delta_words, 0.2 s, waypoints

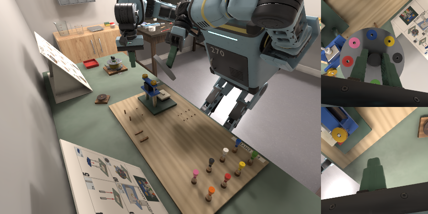R -137 331 711, 0 100 1, -99 0 -12, 0. L 26 279 593, -35 74 -57, -12 -64 -76, 24. Base. Camera 522, -2 64 77, 100 3 0

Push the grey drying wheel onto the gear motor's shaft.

R right 21 down 1 near 52 ccw 14 L right 9 down 24 away 50 tipaway 3 ccw 7 tipleft 14 close 24 B500500500
